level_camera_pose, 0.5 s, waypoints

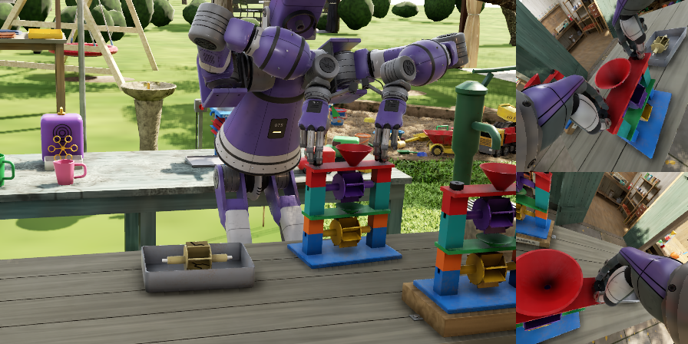R 155 412 1719, 1 100 0, -25 0 -97, 18, tips 14 29 124, 24 63 125, 6 61 125, -10 41 57. L 322 413 1784, -1 100 0, 25 0 97, 18, tips 16 -30 124, 24 -61 125, 6 -64 125, -10 -42 57. Base. Camera 665, 1 25 97, 100 -4 0
R539603680501600500475500403018t500500500i500500500m500500500r500500500 L580603696499600500525500597018t500500500i500500500m500500500r500500500 B500500500

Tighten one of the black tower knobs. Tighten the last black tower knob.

R539603680500600500456500410023t500498500i500502500m500503501r500499500 L580603696500600500545501589022t500502500i500498500m500497500
